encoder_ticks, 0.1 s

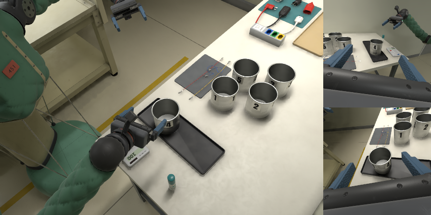R joints 40 56 -24 120 -79 61 -25, 705 -220 227, 31 84 -44, 94 -34 0, 110. L joints 5 72 -3 138 118 -24 135, 574 236 240, 46 -89 -7, -89 -45 -12, 110. Torso joints 554. Camera 864 -663 929, -13 56 -82, 99 11 -9
2501,2682,1773,3416,1152,2737,1765,110,2106,2867,2011,3620,3395,1780,3585,110,554

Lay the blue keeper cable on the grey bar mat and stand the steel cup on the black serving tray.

done
